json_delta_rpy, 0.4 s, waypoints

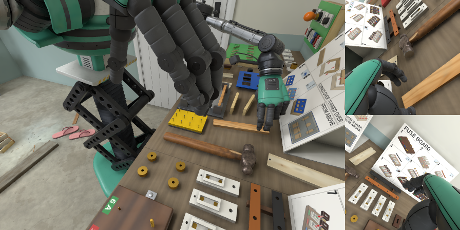R 452 -366 1097, 0 0 -100, 100 0 0, 96, tips 15 -12 123, 21 106 124, 4 106 125, -13 107 122, -28 104 102. L 634 -44 843, 14 2 -99, -15 99 0, 48, tips 15 -15 125, 24 -78 125, 6 -78 125, -10 -40 66, -22 -39 59. Base. Camera 537 -516 1185, -32 72 -62, 92 39 -2

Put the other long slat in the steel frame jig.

{"right": {"position": {"x": 0.0, "y": 0.0, "z": -0.1}}, "left": {"position": {"x": 0.6, "y": 0.1, "z": -28.7}, "rotation": {"roll": 0.4, "pitch": -0.3, "yaw": 0.4}, "thumb": {"thumb_x": 0.1, "thumb_y": -0.7, "thumb_z": 0.1}, "index": {"index_x": -0.6, "index_y": -0.3, "index_z": -0.1}, "middle": {"middle_x": 0.0, "middle_y": -0.1, "middle_z": 0.0}, "ring": {"ring_x": 0.0, "ring_y": 0.1, "ring_z": 0.0}, "little": {"little_x": 0.6, "little_y": 0.0, "little_z": -0.4}}, "base": {"forward": -0.1, "left": 0.1, "turn_left": 0.0}}
